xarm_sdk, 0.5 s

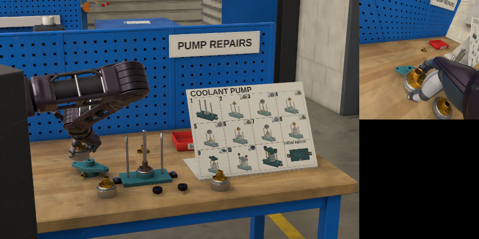R 264 -522 120, 50 5 -86, 11 -99 0, 53, tips 12 6 105, 20 71 106, 5 71 105, -8 35 47, -18 35 43. Base. Camera -1062 402 712, 67 -68 -30, -72 -70 0
arm.set_servo_cartesian([263.9, -522.1, 119.8, 179.9, -30.2, 6.4])
arm.set_gripper_position(554)
arm.move_thumb(12.2, 5.6, 104.5)
arm.move_index(20.0, 70.8, 105.5)
arm.move_middle(4.8, 70.7, 105.4)
arm.move_ring(-8.2, 35.4, 47.5)
arm.move_little(-18.5, 35.1, 42.7)
base.move(0.0, 0.0, 0.0)

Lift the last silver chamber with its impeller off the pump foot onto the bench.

arm.set_servo_cartesian([273.2, -503.2, 33.0, 180.0, -30.1, 14.1])
arm.set_gripper_position(401)
arm.move_thumb(14.3, 31.0, 101.1)
arm.move_index(18.0, 57.8, 104.5)
arm.move_middle(4.9, 57.5, 103.2)
arm.move_ring(-8.2, 36.4, 46.5)
arm.move_little(-18.1, 34.7, 43.0)
base.move(-0.2, -0.2, 0.0)
